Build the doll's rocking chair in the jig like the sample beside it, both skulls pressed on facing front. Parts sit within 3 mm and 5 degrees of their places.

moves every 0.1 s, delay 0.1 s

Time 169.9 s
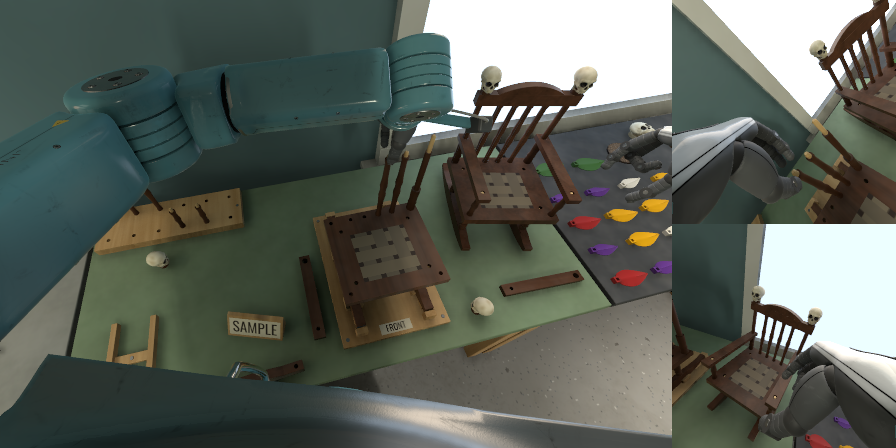C557 R622604341458590496493501600039t515509624i515584625m506544575e622568252 L521594350498600502500502400024t515472624i524434626m507433626e449552313

L468497505
L456502507
L450508508
L448510508t500499500i500501500m500501500
L448511508e451501491
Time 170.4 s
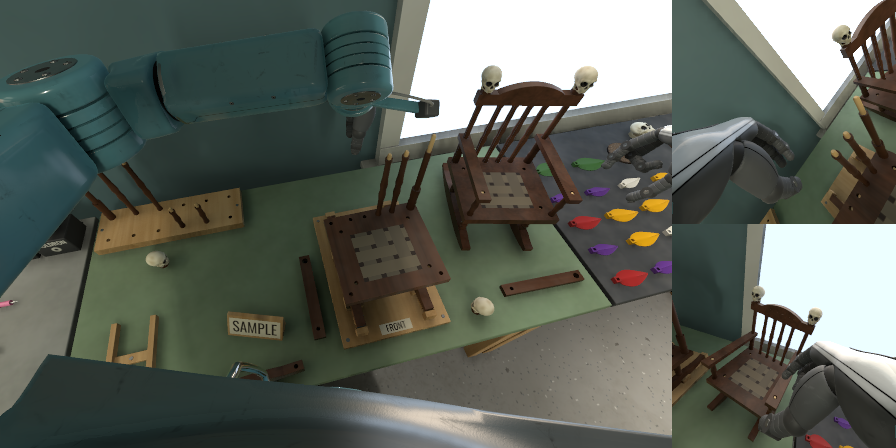C557 R622603341458590496493501600039t515509624i515584625m506544575e622568252 L500593353498600502499502400024t515472624i524434626m507433626e426552312

L448509509499500500500
L447508509
L447508508
L447508508
L447508508
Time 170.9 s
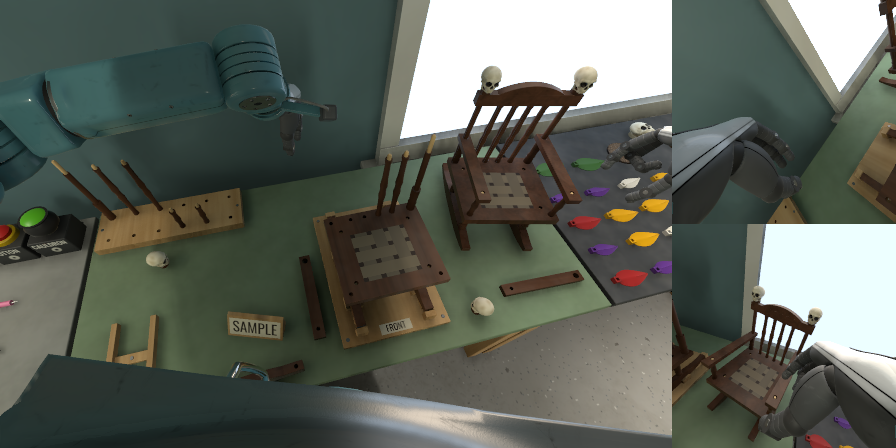C557 R622604341458590496493501600039t515509624i515584625m506544575e622568252 L475598357498600502499502400022t515472624i524435626m507434626e406553306

L447508508e462495476
L448508508499500499500e466493476
L448509509
L447509509
L447509508
